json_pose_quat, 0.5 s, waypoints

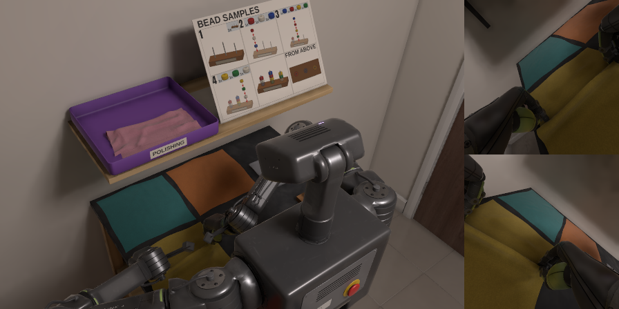R 381 12 15, 0 5 -100, 100 7 0, 0, tips 13 55 118, 20 60 126, 3 61 124, -12 56 121, -28 58 109. L 381 215 20, -1 -5 -100, -100 7 0, 0, tips 9 -57 119, 20 -44 123, 4 -65 125, -12 -56 122, -27 -58 109. Base. Camera -353 470 1119, 62 -44 -65, -57 -82 2
{"right": {"position": [0.381, 0.012, 0.015], "rotation": [0.017, -0.683, -0.730, -0.016], "gripper": 0.000, "thumb": [0.013, 0.055, 0.118], "index": [0.020, 0.060, 0.126], "middle": [0.003, 0.061, 0.124], "ring": [-0.012, 0.056, 0.121], "little": [-0.028, 0.058, 0.109]}, "left": {"position": [0.381, 0.215, 0.020], "rotation": [0.019, 0.683, -0.730, 0.015], "gripper": 0.000, "thumb": [0.009, -0.057, 0.119], "index": [0.020, -0.044, 0.123], "middle": [0.004, -0.065, 0.125], "ring": [-0.012, -0.056, 0.122], "little": [-0.027, -0.058, 0.109]}, "base": [0.000, 0.000, 0.000]}

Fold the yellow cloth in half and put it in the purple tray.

{"right": {"position": [0.381, 0.011, 0.013], "rotation": [0.017, -0.683, -0.730, -0.013], "thumb": [0.019, 0.076, 0.104], "index": [0.020, 0.035, 0.115], "middle": [0.004, 0.052, 0.120], "ring": [-0.012, 0.055, 0.121], "little": [-0.027, 0.057, 0.109]}, "left": {"position": [0.382, 0.215, 0.033], "gripper": 0.020, "thumb": [0.015, -0.028, 0.124], "index": [0.021, -0.065, 0.125], "middle": [0.004, -0.066, 0.125], "ring": [-0.012, -0.066, 0.122], "little": [-0.028, -0.068, 0.109]}, "base": [0.000, 0.000, -0.001]}
